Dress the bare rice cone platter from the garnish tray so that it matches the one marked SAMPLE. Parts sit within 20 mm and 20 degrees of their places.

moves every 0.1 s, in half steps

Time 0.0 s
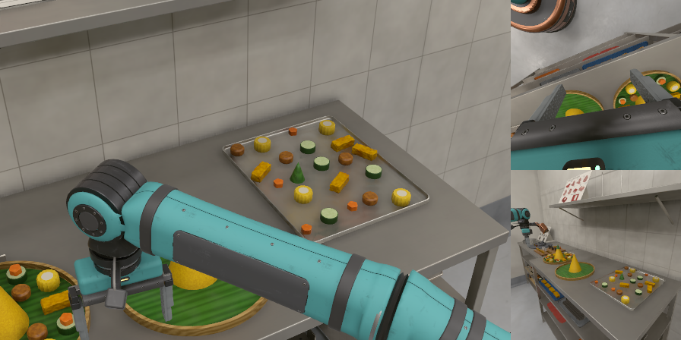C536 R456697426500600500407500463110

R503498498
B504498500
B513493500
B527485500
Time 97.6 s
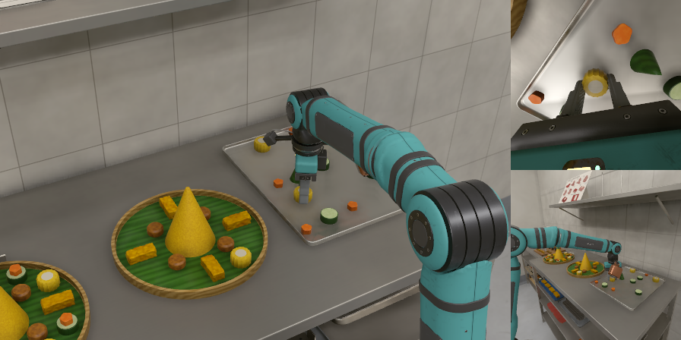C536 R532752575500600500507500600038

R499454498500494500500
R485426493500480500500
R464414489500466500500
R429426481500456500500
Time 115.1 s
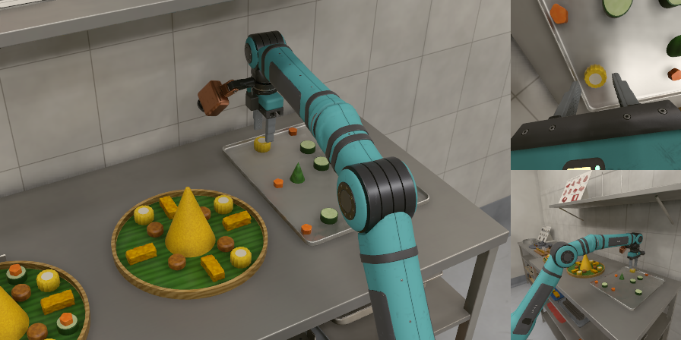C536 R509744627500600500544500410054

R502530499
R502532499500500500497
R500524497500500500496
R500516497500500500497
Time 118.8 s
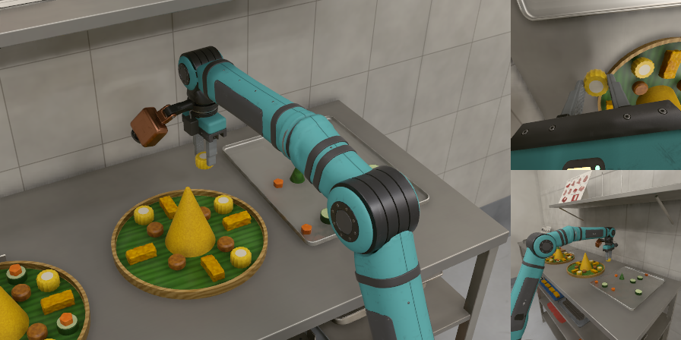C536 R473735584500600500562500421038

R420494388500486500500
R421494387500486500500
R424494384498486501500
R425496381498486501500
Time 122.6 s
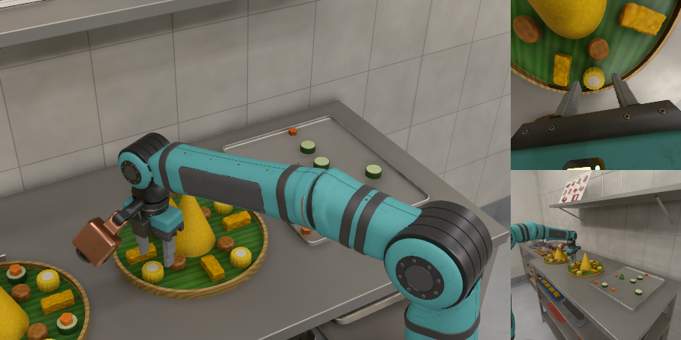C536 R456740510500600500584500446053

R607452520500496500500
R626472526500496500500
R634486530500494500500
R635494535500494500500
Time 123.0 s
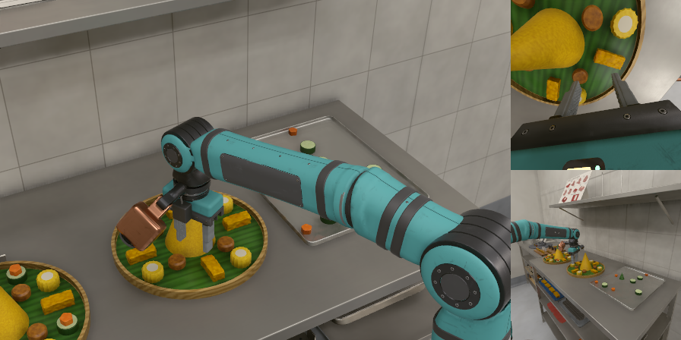C536 R476735515500600500586500448053

R636498539502494499500
R635500545
R631502550502496499500
R629504557499494498500
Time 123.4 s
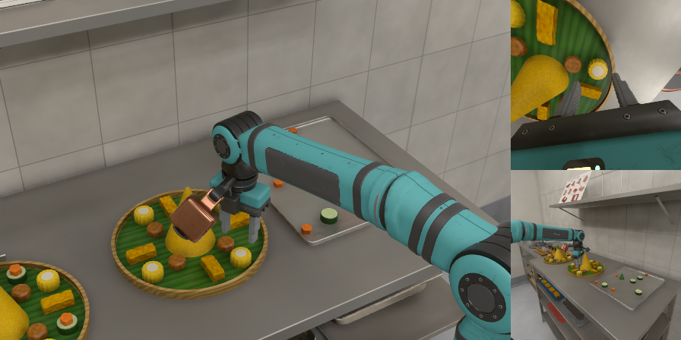C536 R498735522499600500587501451053

R625504564
R622504571500494497500
R619504576502496499500
R614504580502494499500
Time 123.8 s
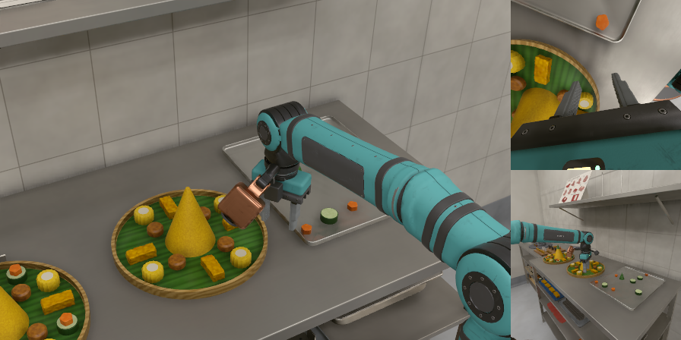C536 R518736534499600499589500454053

R610506585
R607508590502494499500
R603510593
R597514587502494499500
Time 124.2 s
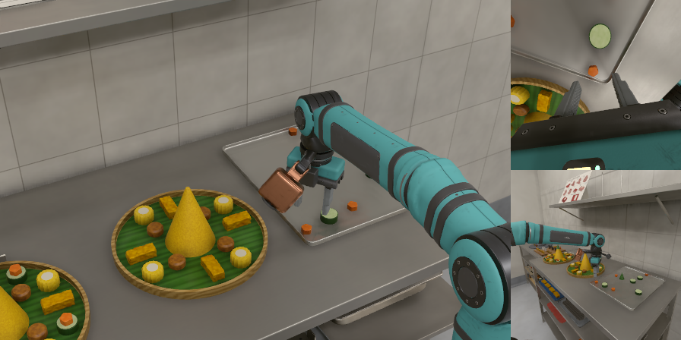C536 R536738548499600499590501457053

R585520579500494497500
R560526555
R534528532500496497500
R514522512502496499500
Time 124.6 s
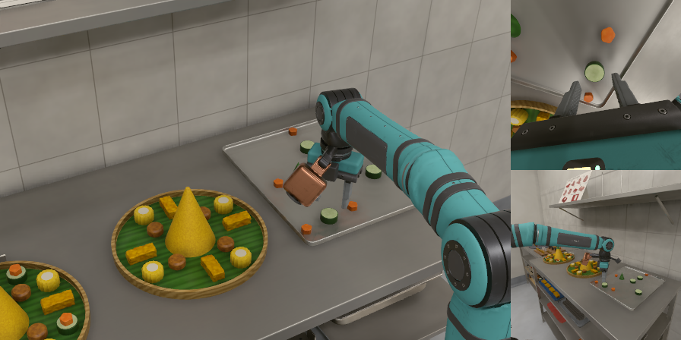C536 R546742557500600499591500459053

hold
hold
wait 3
R499498498
R497498500
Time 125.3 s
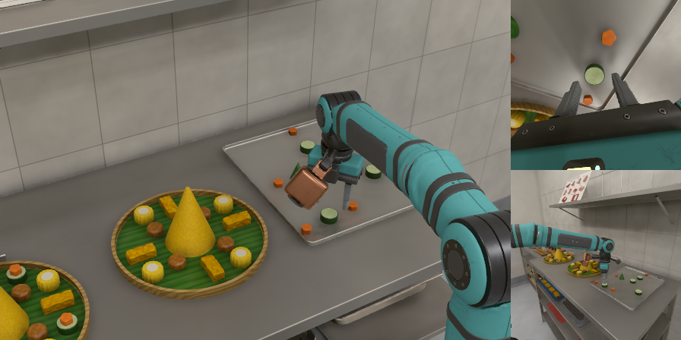C536 R546743557500600500592500460053

hold
R499498498
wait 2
R500514497
R499530498
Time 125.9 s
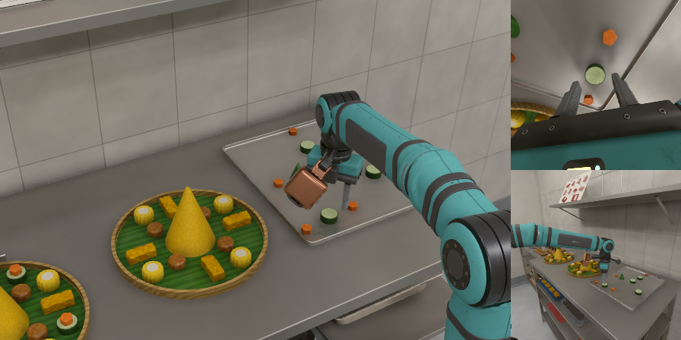C536 R546744557500600500592500460053

R499542498
R500542497500500500497
R502532499
R502522499500500500497
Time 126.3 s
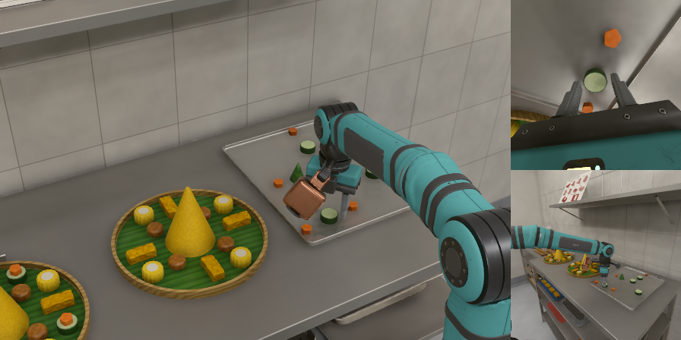C536 R546751557500600500592500460050

hold
R500504497500500500497
hold
R500498497500500500497
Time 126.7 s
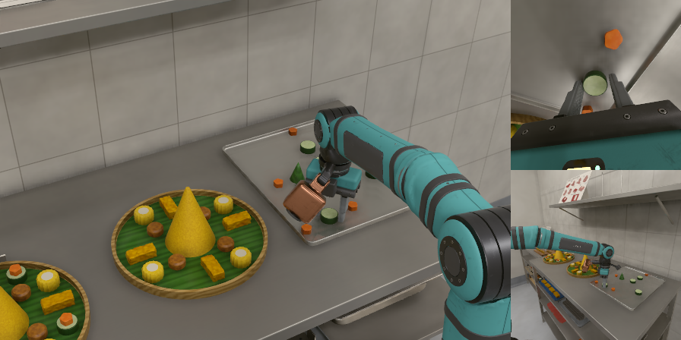C536 R546752557500600500592500460044

hold
R500498500500500500497
hold
R500498497500500500497
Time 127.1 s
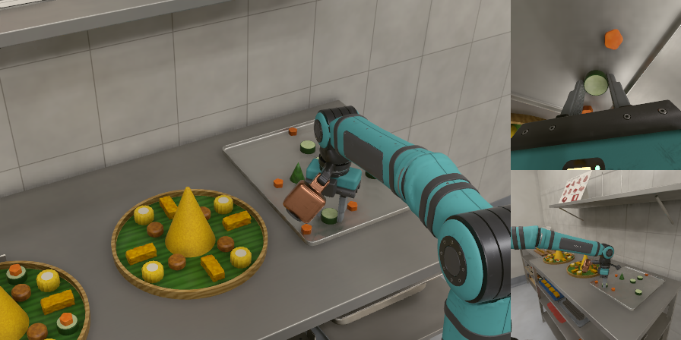C536 R546753557500600500592500460039

R500498497
hold
hold
R499480498
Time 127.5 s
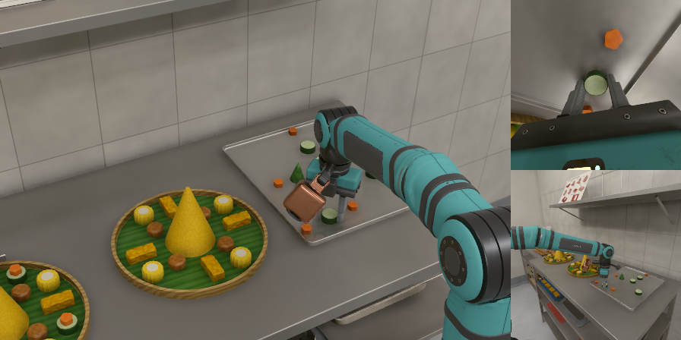C536 R546752557500600499592500460037

R498460497
R486432488500498500500
R469420475500496500500
R440428455500494500500
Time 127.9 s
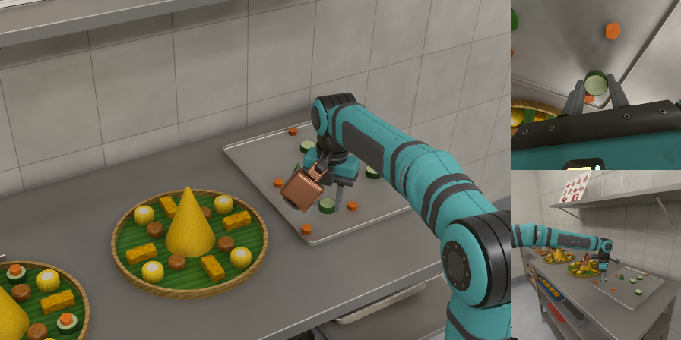C536 R543742555500600499592500461037

R414448437500494500500
R395468426500494500500
R389480420501494502500
R387488417501494502500
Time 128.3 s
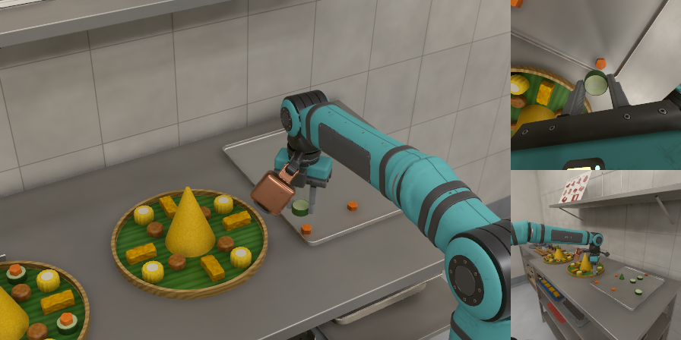C536 R526737544501600500594499465037

R387492417501494502500
R387494417500494500500
R387498417498492501500
R387498417498492501500
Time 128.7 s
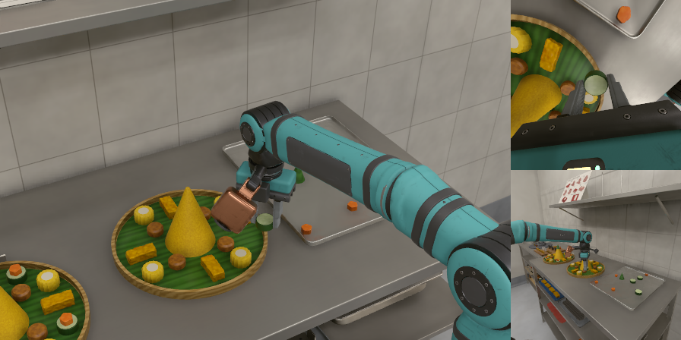C536 R506736530501600500595499468037

R387498417498492501500
R387500417498494501500
R387502417498494501500
R387508417500494503500
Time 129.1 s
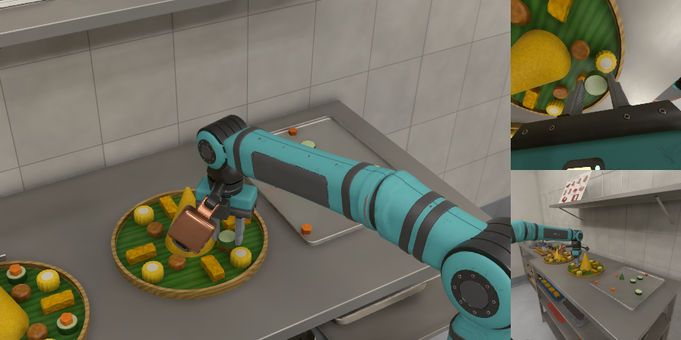C536 R487737517501600500596499472037

R389514420500494503500
R403532430500492503500
R424548444
R452562466498494501500
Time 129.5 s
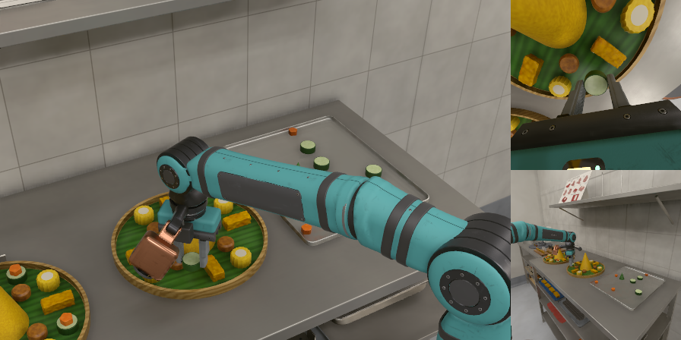C536 R471742506501600500597499475037

R476562481
R492550493
R500536497
R502518499
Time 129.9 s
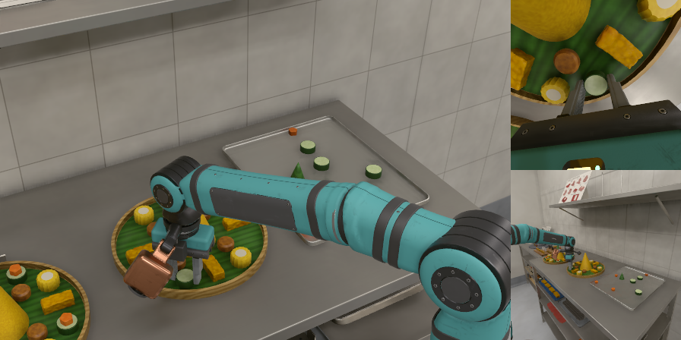C536 R469751505500600500597500476037

hold
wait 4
R504496499
hold
hold
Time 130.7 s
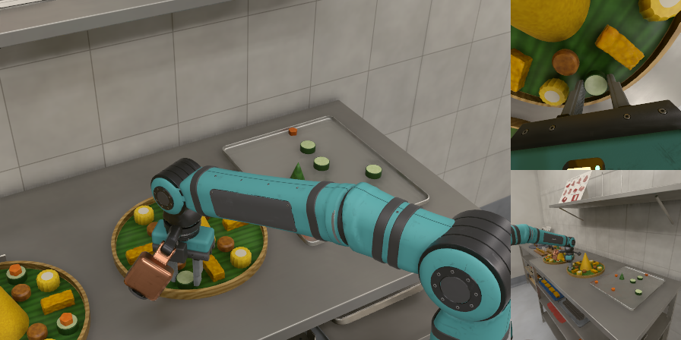C536 R469751505500600500597500476037

R504498499
hold
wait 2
R502496499500500500511
hold
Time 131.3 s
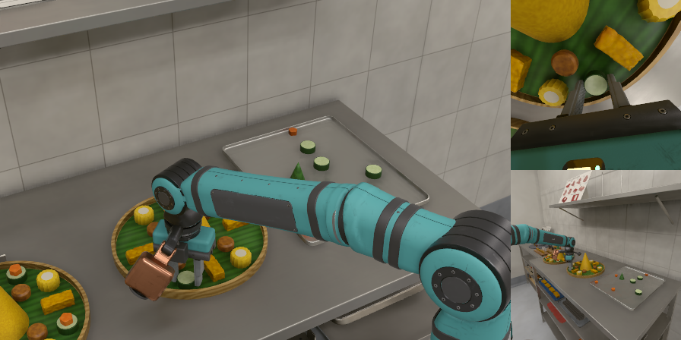C536 R470751505500600499597500476047

hold
hold
R503496500
R503480500
R507462502500502500500
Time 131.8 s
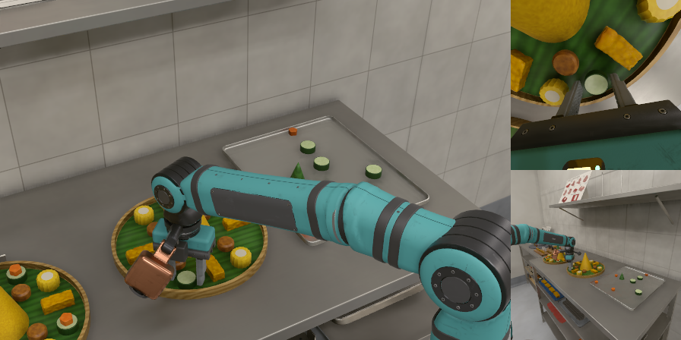C536 R470750505500600499597500476048

R517438513501510502500
R536426528500520500504
R561432552500528500500
R583450573500530500500
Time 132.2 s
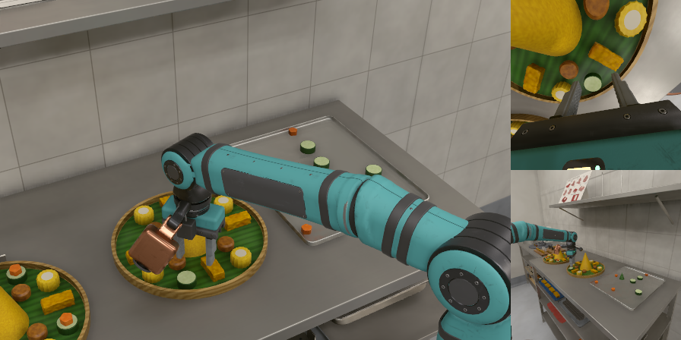C536 R476739510500600499594500466052

R599470586500530500500
R602484591502530499500
R605492592502530499500
R606496593502530499500
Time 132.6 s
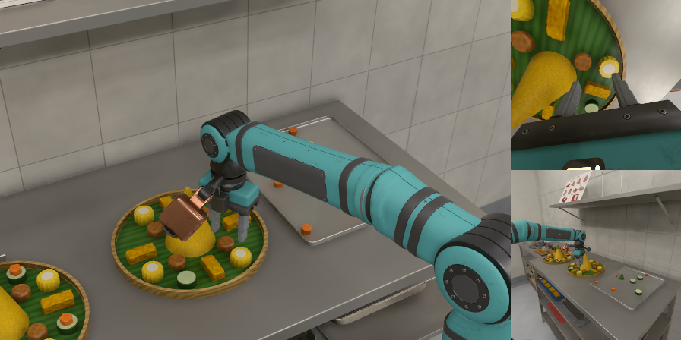C536 R493737525500600499587500450052

R606496593502530499500
R606498593502530499500
R605500594502530499500
R606500593502530499500
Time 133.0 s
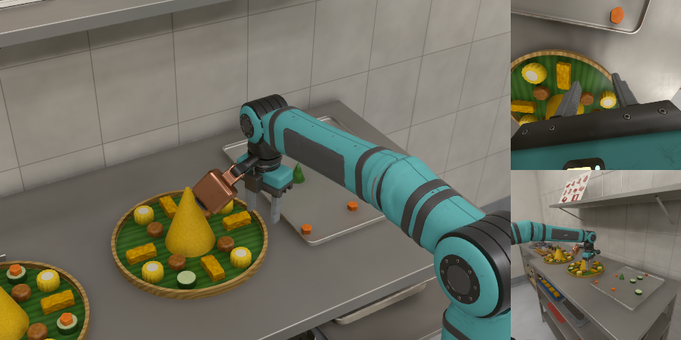C536 R510737541500600499576500436052

R606500593502530499500
R606500593502530499500
R606502593502530499500
R605502594502528499500
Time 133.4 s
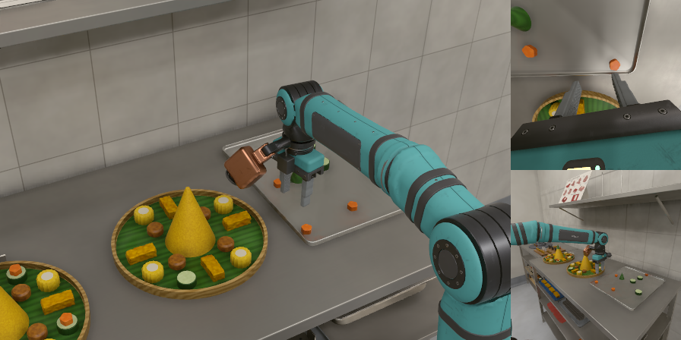C536 R528737556499600500564500423052

R605502594502528499500
R605500594502530499500
R605502594502530499500
R605502592500530497500
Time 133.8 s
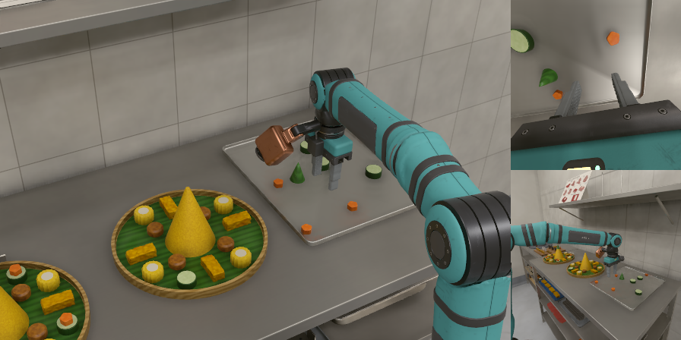C536 R545737572499600500550500414052

R605502592499530498500
R603502593500530500500
R603504593502530499500
R602506591502530499500
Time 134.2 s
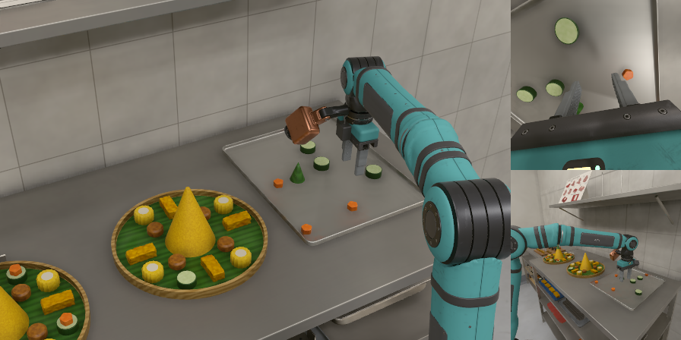C536 R562738587499600499534500406052

R596510586502530499500
R586518576502530499500
R561524552502528499500
R534526529502528499500
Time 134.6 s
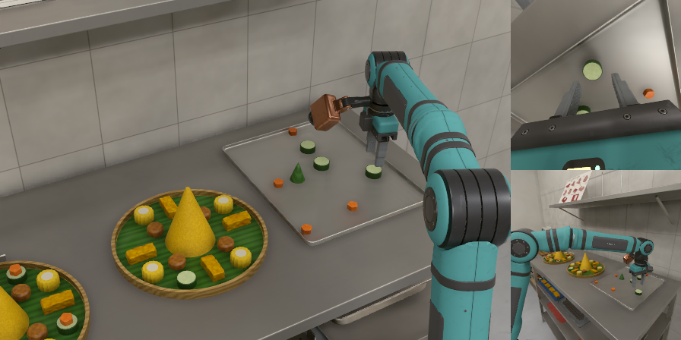C536 R576742599499600499518500402052

R513518510
R502508503502510499500
hold
hold
hold
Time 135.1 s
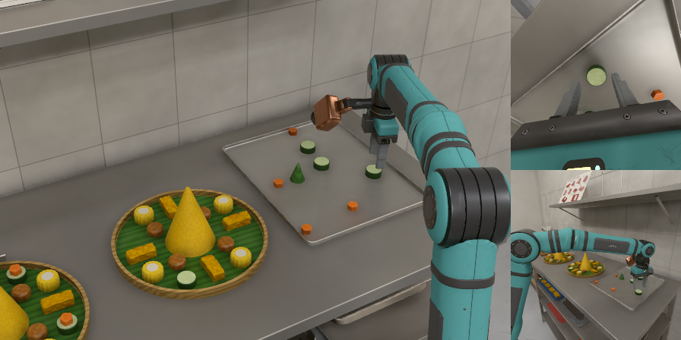C536 R577744600500600500511500401052

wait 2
R496496495
hold
R496496495
hold
R498498497
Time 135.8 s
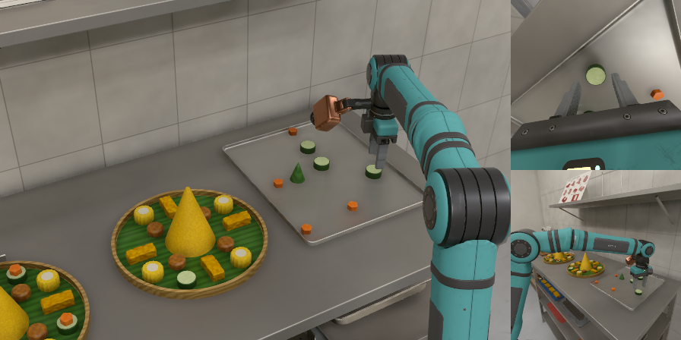C536 R577743600500600500511500401052

hold
hold
R499512498
R499528498
R499540498
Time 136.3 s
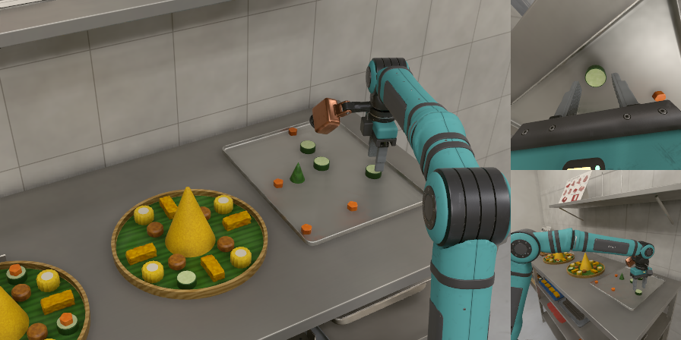C536 R576746600500600500511500401052

R499542498500500500497
R498532497
R498522497500500500497
hold
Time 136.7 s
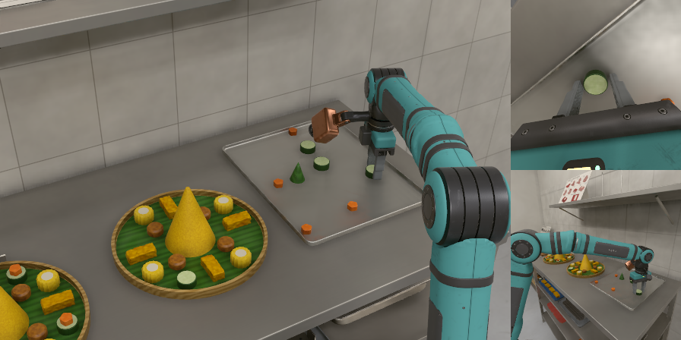C536 R576752600500600500511500401046

R499502498
hold
R500498497500500500497
hold
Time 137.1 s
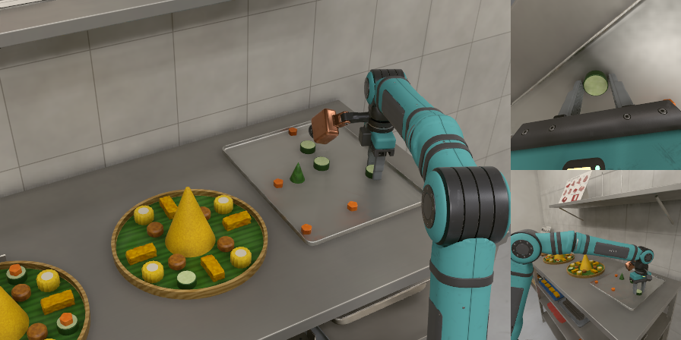C536 R576753600500600500511500401043

R500496497500500500497
R499496498
R499496498500500500497
hold
